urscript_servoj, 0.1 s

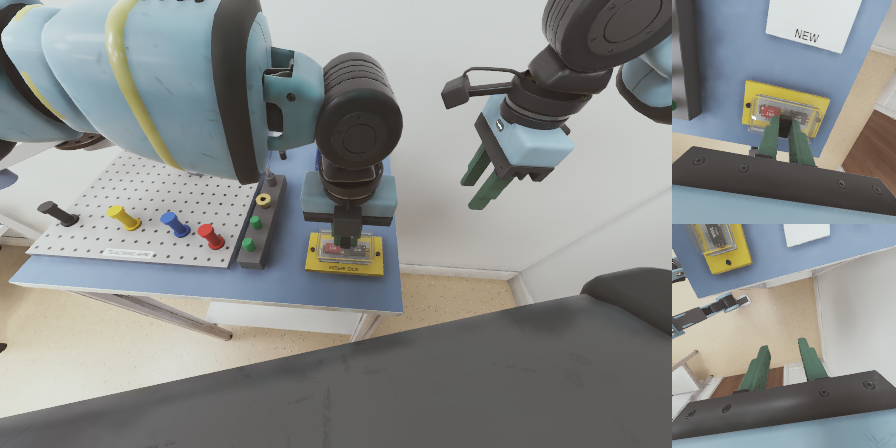R joints 143 62 -95 126 108 -96 -10, 398 -269 118, -1 1 -100, 96 -26 -1, 39. L joints 139 3 -98 103 106 -80 82, 382 -64 63, 0 0 -100, -26 -96 0, 15. Torso joints 348. Base. Head -11 56. Camera 204 -13 377, 55 -10 -83, -19 -98 0
servoj([2.5002, 1.0862, -1.6502, 2.2035, 1.8847, -1.6752, -0.1764]) # right
rq_move(164) # right
servoj([2.4207, 0.0580, -1.7020, 1.8028, 1.8499, -1.3954, 1.4335]) # left
rq_move(221) # left
set_torso([0.348])
set_base([0.000, 0.000, 0.0000])
set_head([-0.1878, 0.9757])

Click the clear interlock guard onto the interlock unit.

servoj([2.4048, 0.0555, -1.7157, 1.8072, 1.8307, -1.3829, 1.4393]) # left
rq_move(255) # left
set_head([-0.1858, 0.9756])
